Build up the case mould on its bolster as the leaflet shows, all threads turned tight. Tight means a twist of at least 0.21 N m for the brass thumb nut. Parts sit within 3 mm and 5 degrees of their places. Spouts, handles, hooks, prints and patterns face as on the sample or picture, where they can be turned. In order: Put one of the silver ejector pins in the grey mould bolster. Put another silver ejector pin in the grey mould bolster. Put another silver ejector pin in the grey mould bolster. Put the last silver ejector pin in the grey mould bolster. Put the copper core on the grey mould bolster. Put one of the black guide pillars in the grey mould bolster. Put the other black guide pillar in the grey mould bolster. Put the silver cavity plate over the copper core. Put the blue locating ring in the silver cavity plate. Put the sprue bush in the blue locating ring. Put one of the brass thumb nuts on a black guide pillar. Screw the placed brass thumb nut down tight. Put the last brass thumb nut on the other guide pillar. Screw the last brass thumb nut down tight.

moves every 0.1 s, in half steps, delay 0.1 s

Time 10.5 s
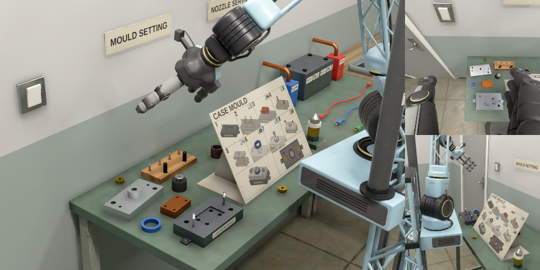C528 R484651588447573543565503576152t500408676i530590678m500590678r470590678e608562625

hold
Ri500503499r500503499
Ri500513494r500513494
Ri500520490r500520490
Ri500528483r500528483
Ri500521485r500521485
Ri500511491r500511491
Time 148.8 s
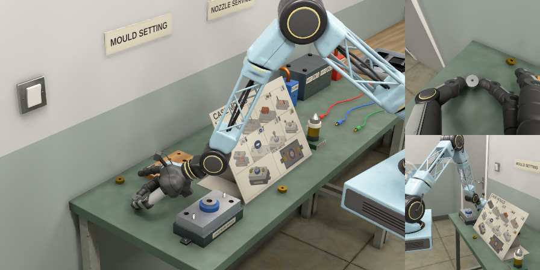C528 R460751626421560516518497598035t500469676i530601674m500527678r470597675e564604608

Ri500519487r500521487
Rr500516489
Ri500508493r500511492
Ri500506495r500506495
Rr500503497
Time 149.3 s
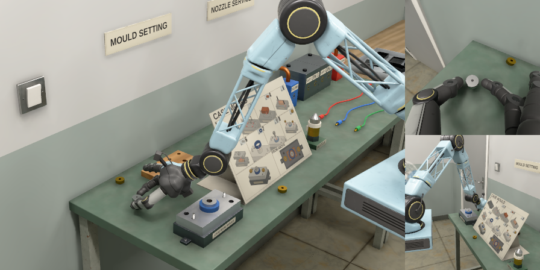C528 R460751626421560516518497598039t500468676i530623659m500530678r470623659e564604608

Ri500502498
R500498500499500496500r500503497
R498496501498500489500r500505496
R497494503497498479500i500504497
R494492502494494468500r500502498
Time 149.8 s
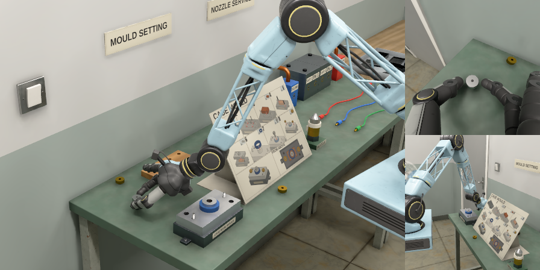C528 R460751626427566515517497599039t500468676i530622660m500530678r470624657e566602608

R491490502493494464500i500503497
R494492502492496467500
R497494500493496474500
R498494501495496483500
R498494504498498489500
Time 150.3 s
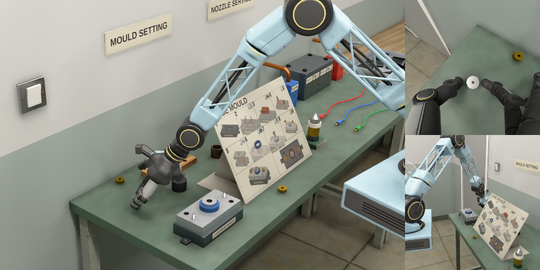C528 R459749626446584507512499599039t500468676i530625657m500530678r470625657e568600612

hold
hold
hold
hold
Rt500503500m500497500
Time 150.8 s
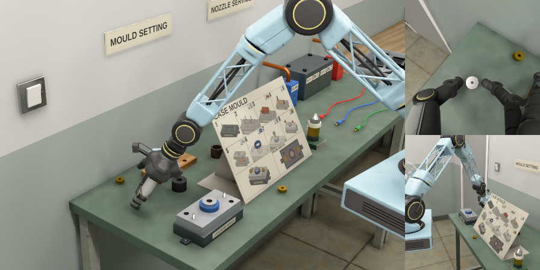C528 R459749626448585507512499599039t500468676i530625657m500530678r470625657e568600612

Rt500505500m500495500
Rt500505500
Rt500505500m500495500
Rt500505500m500495500
Rt500505500m500495500
Rt500502499m500498499
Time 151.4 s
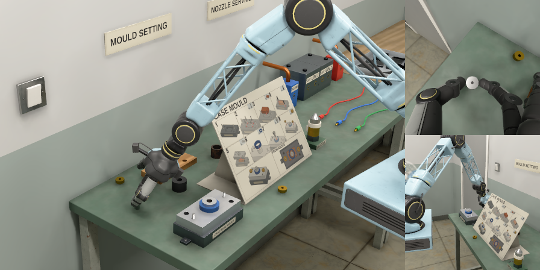C528 R459749626448585507512499599027t500474676i530625657m500524678r470625657e568600612

Rt500505498i500496503m500492497r500496503
Rt500508497i500493506m500487495r500493506
Rt500509497i500493506m500485495r500492506
Rt500510497i500492506r500492506
Ri500492506r500492506
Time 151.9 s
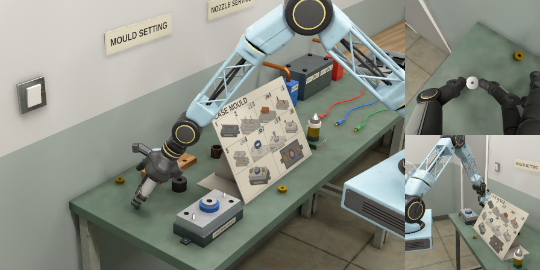C528 R459749626448585507512499599024t500475676i530618662m500522678r470617663e568600612

Ri500492506r500492505
Ri500492505r500492505
Ri500492505r500492505
R502490499i500492505r500492505
R502470499500498500500i500492505r500492505
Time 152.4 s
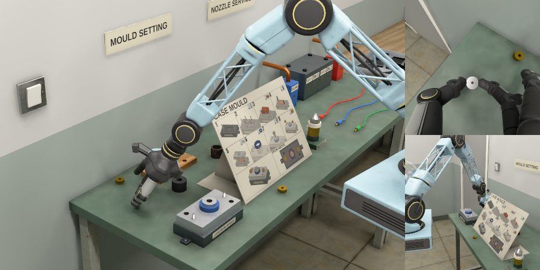C528 R459749626448585507512499599024t500475676i530606671m500522678r470605671e568600612

R516446494500496500500i500492504r500492504
R543426486500496500500
R570422474500494500500
R592434462500494500500i500497501r500497501
R606454460499496498500
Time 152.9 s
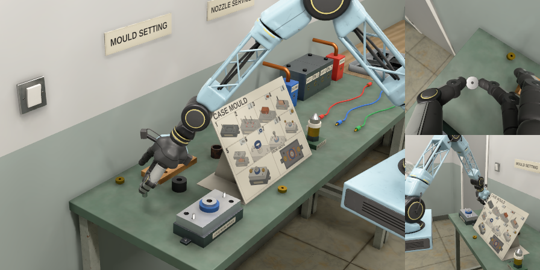C528 R470733622447585505508499600024t500475676i530597675m500522678r470596676e585584610

R613466457499496498500
R613472457499494498500
R614474457
R605480459500496497500
R590490464502496499500
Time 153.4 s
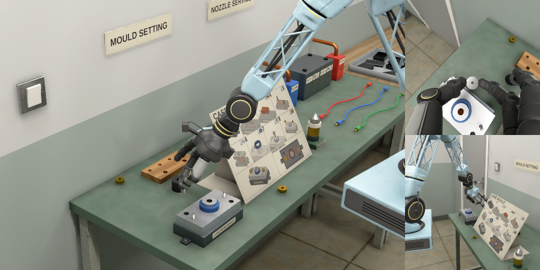C528 R500724610447585503504499600024t500475676i530595676m500522678r470594676e607570605

R567504476500496500500
R539514487499498498500
R519516494
hold
R502502499
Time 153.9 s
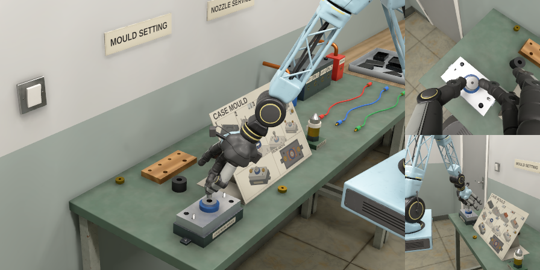C528 R513726606447585502502499600024t500475676i530595676m500522678r470594676e611568604

hold
hold
hold
R500500500
R500504500
R499508498
